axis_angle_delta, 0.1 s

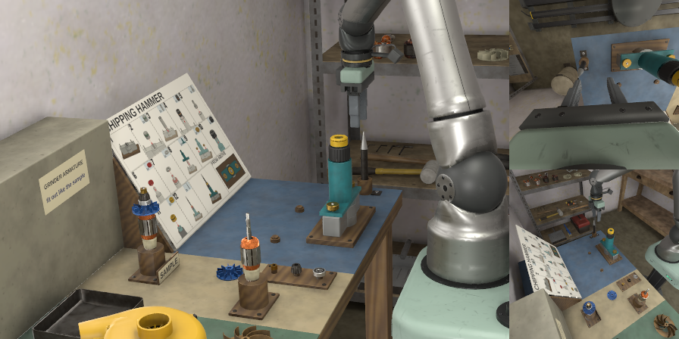R 337 -387 193, 0 1 -100, 0 100 1, 48. Camera -136 1357 757, 36 -86 -35, -93 -36 -7

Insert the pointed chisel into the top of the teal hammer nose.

position: 0.0 -2.6 -1.1; rotation: -0.92 -0.38 -0.06 0.4
